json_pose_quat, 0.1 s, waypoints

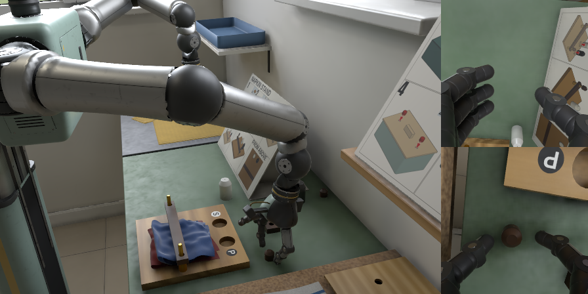R 554 -250 25, -22 -1 -98, -35 93 7, 46, tips 0 -32 145, 23 102 129, 0 31 147, -23 102 129. L 425 299 192, 0 0 -100, 99 12 0, 46, tips 0 33 145, 23 -31 146, 0 -31 146, -23 -31 147. Base. Camera 377 -990 662, 9 90 -43, 99 -12 -6
{"right": {"position": [0.554, -0.250, 0.025], "rotation": [0.109, 0.180, -0.977, -0.016], "gripper": 0.046, "thumb": [0.000, -0.032, 0.145], "index": [0.023, 0.102, 0.129], "middle": [0.000, 0.031, 0.147], "ring": [-0.023, 0.102, 0.129]}, "left": {"position": [0.425, 0.299, 0.192], "rotation": [0.000, 0.664, 0.747, -0.002], "gripper": 0.046, "thumb": [0.000, 0.033, 0.145], "index": [0.023, -0.031, 0.146], "middle": [0.000, -0.031, 0.146], "ring": [-0.023, -0.031, 0.147]}, "base": [0.000, 0.000, 0.000]}

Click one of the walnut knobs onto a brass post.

{"right": {"rotation": [0.107, 0.187, -0.976, -0.015], "gripper": 0.044, "thumb": [0.000, -0.031, 0.145], "index": [0.023, 0.101, 0.130], "middle": [0.000, 0.029, 0.147]}, "left": {"position": [0.424, 0.299, 0.191], "rotation": [0.001, 0.665, 0.747, -0.004], "gripper": 0.045, "thumb": [0.000, 0.032, 0.145], "index": [0.023, -0.030, 0.146]}, "base": [0.001, -0.001, 0.000]}
